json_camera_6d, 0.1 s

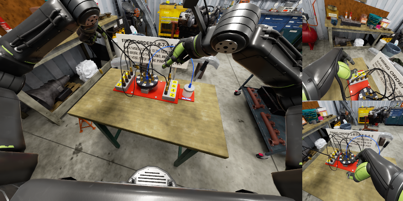R 60 -151 397, -62 37 69, 27 -73 63, 19, tips 15 23 124, 15 71 126, 6 43 75, -10 40 66, -22 39 59. L -221 -287 448, 23 -12 96, 96 19 -21, 6, tips 15 -32 124, 15 -63 125, 6 -43 73, -10 -41 65, -21 -39 58. Base. Head 3 49. Camera 571, 0 -65 -76
{"right": {"position": [0.060, -0.151, 0.397], "rotation": [-0.741, -0.572, -0.352, 0.266, -0.732, 0.628], "gripper": 0.019, "thumb": [0.015, 0.023, 0.124], "index": [0.015, 0.071, 0.126], "middle": [0.006, 0.043, 0.075], "ring": [-0.010, 0.040, 0.066], "little": [-0.022, 0.039, 0.059]}, "left": {"position": [-0.221, -0.287, 0.448], "rotation": [0.155, -0.975, -0.160, 0.960, 0.187, -0.208], "gripper": 0.006, "thumb": [0.015, -0.032, 0.124], "index": [0.015, -0.063, 0.125], "middle": [0.006, -0.043, 0.073], "ring": [-0.010, -0.041, 0.065], "little": [-0.021, -0.039, 0.058]}, "base": [0.000, 0.000, 0.000], "head": [0.056, 0.861]}

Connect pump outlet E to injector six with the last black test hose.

{"right": {"position": [0.060, -0.151, 0.397], "rotation": [-0.741, -0.572, -0.352, 0.266, -0.732, 0.628], "gripper": 0.019, "thumb": [0.015, 0.023, 0.124], "index": [0.015, 0.071, 0.126], "middle": [0.006, 0.043, 0.074], "ring": [-0.010, 0.040, 0.066], "little": [-0.021, 0.039, 0.059]}, "left": {"position": [-0.223, -0.286, 0.450], "rotation": [0.155, -0.975, -0.159, 0.960, 0.187, -0.208], "gripper": 0.007, "thumb": [0.015, -0.032, 0.124], "index": [0.015, -0.062, 0.125], "middle": [0.006, -0.043, 0.073], "ring": [-0.010, -0.041, 0.064], "little": [-0.021, -0.040, 0.058]}, "base": [0.000, 0.000, 0.000], "head": [0.053, 0.861]}
